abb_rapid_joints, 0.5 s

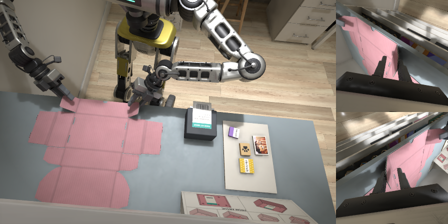R joints 67 67 -86 113 97 -42 -150, 426 -166 867, 22 61 -76, -18 79 58, 30. L joints 68 61 -96 138 33 -51 -67, 364 104 867, 47 -45 -76, -19 79 -59, 30. Torso joints 387. Base. Camera 657 304 1586, -39 -7 -92, -30 95 5
T_ROB_R: MoveAbsJ [67.3,66.8,-85.8,113.1,97.0,-41.9,-150.3], vmax, fine, tool0;
T_ROB_R: g_MoveTo 29.7;
T_ROB_L: MoveAbsJ [67.7,61.1,-96.3,138.4,33.3,-50.6,-67.0], vmax, fine, tool0;
T_ROB_L: g_MoveTo 30.3;
Set_torso [386.6];
Set_base [0.0,0.0,0.0];

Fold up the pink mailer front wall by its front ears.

T_ROB_R: MoveAbsJ [66.2,67.1,-85.9,112.5,97.5,-41.1,-152.0], vmax, fine, tool0;
T_ROB_R: g_MoveTo 0.0;
T_ROB_L: MoveAbsJ [66.4,61.2,-96.6,138.1,31.5,-50.0,-66.5], vmax, fine, tool0;
T_ROB_L: g_MoveTo 0.4;
